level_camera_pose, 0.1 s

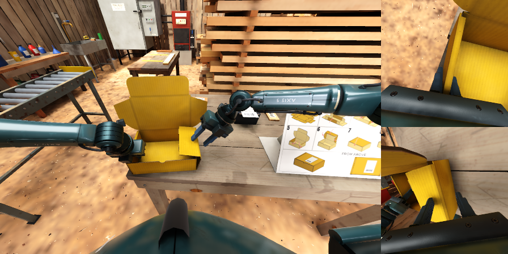R 38 368 341, -57 82 -5, 81 58 6, 51. L -220 431 314, -4 93 37, 100 1 8, 9. Base. Camera 450, 0 66 75, 100 0 0
R509592335443582495581558506051 L445608328496593537600501508009 B500500500

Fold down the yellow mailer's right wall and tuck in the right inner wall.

R506592335447584495584554506051 L446608329496593538600501508007
